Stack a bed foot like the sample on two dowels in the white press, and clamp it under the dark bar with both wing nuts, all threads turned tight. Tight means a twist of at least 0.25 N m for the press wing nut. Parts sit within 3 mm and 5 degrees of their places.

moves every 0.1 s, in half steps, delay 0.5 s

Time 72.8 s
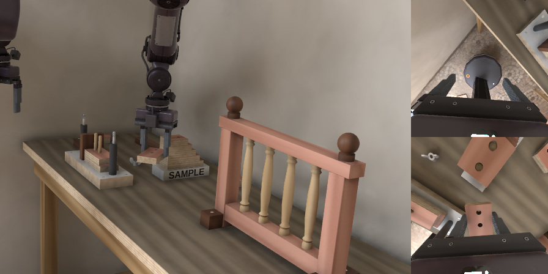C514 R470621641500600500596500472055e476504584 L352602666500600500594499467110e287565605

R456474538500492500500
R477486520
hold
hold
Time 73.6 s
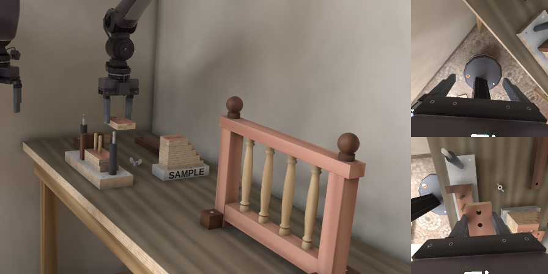C514 R439604665500600500585500553055e468496609 L352602666501600500594499467110e287565606

R500500497
hold
hold
hold
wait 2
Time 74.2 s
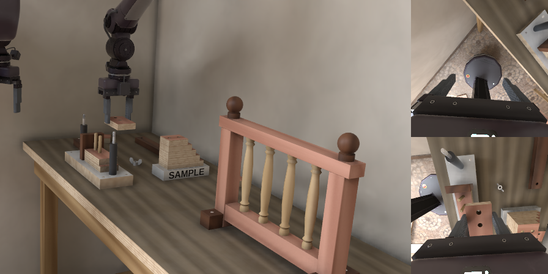C514 R439605665500600500585500553055e468496609 L352602666500600500594499467110e287565605

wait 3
R472502494500498500500
R448508490
R439512487500496500500
R445514487
R460518492
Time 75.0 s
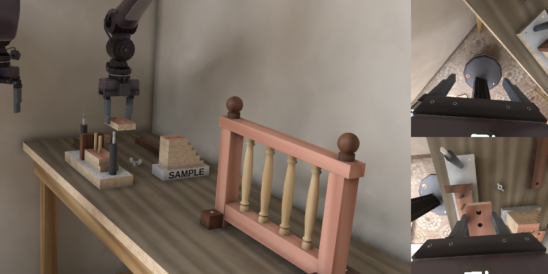C514 R440605664500600500585500553055e468496609 L352602666501600500594499467110e287565605

R480520494
R492516497
R497514497
R500512497
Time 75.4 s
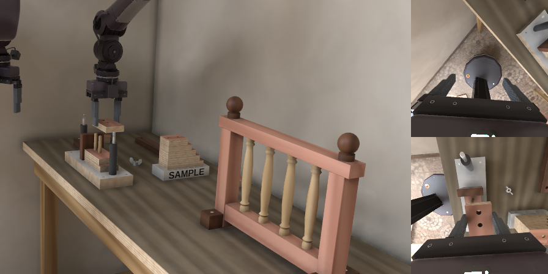C514 R431607663500600500584500555055e467498612 L352602666500600500594499467110e287565605

R499508499
R499504499
hold
hold
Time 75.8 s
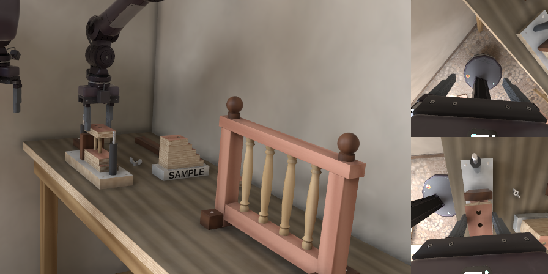C514 R425611662500600500583500555055e465501615 L352602666500600500594499467110e287565606

hold
R499522499
R499544499500502500500
R497550497500504500500
